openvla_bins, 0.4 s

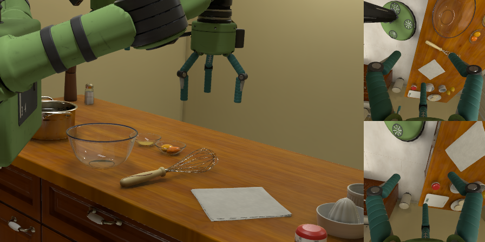R 53 -43 1132, -5 97 24, -3 -24 97, 102. L -182 -178 1436, -5 97 24, -3 -24 97, 102. Camera 1433, 5 -97 -24

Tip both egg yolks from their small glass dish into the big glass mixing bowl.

128 128 128 128 128 128 255 147 133 158 128 119 115 255
